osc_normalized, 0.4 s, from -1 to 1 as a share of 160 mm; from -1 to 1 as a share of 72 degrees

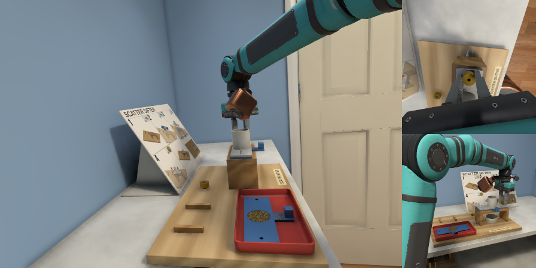R 769 -27 132, 0 0 -100, -31 -95 0, 25. Camera 162 400 279, 90 -41 -16, -43 -90 -10

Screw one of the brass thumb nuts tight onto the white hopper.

[0.000, -0.002, -0.005, 0.002, 0.001, -0.482, 0.72]
